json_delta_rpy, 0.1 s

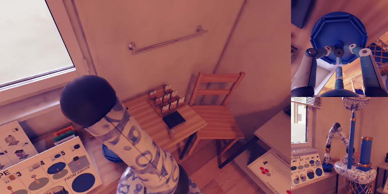R 381 88 839, -1 0 -100, -98 -20 1, 26, tips 0 -22 146, 18 9 146, -18 9 146. Base. Head -29 46. Camera 10 112 1549, 61 -34 -72, -49 -87 0

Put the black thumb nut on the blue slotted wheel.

{"arm": {"grip": 0.21, "thumb": {"thumb_x": 0.0, "thumb_y": -1.3, "thumb_z": -0.1}}}
